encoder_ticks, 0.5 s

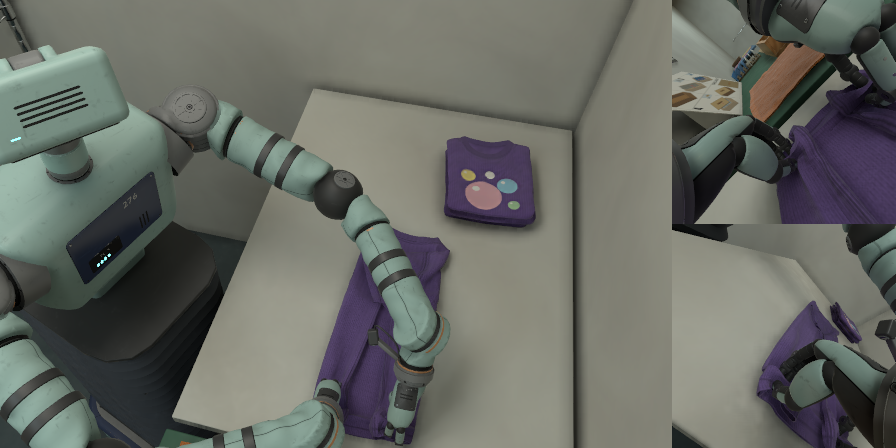R joints 74 29 -59 68 125 -83 -39, 524 1 13, 0 0 -100, -28 96 0, 6, tips 14 35 100, 17 52 103, 3 56 103. L joints 80 29 -66 49 120 -62 -28, 640 44 14, 0 -2 -100, -35 94 -1, 1, tips 13 -33 103, 19 -47 104, 3 -48 104. Torso joints 222. Base. Camera 736 -298 1018, -33 52 -79, 84 54 0
2886,2373,1373,2822,3465,1108,1608,6,14,35,100,17,52,103,3,56,103,2957,2374,1296,2602,3415,1341,1727,1,13,-33,103,19,-47,104,3,-48,104,222,0,0,2048

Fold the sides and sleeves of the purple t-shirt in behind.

2885,2365,1372,2814,3461,1110,1605,0,14,36,101,17,47,103,3,51,104,2954,2372,1296,2599,3414,1341,1723,0,16,-56,92,17,-32,98,4,-40,101,222,0,0,2048
